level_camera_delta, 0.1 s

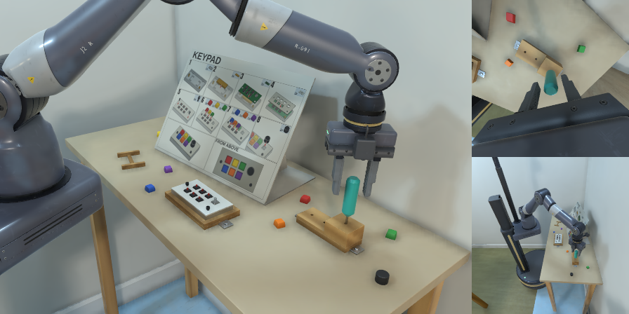R 217 385 685, -2 100 -1, 100 2 -5, 45. Camera 1308, 1 43 90, 100 -1 0

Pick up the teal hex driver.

R500512499500500500500
